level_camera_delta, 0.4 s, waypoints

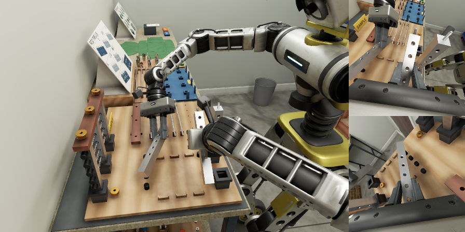R -53 479 572, 8 70 -71, -88 38 28, 24. L 77 414 485, -10 66 75, 99 1 13, 24. Base. Camera 1419, 0 57 82, 100 1 0

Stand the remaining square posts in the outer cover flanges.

R514475524503535462476 L521458483552500506476
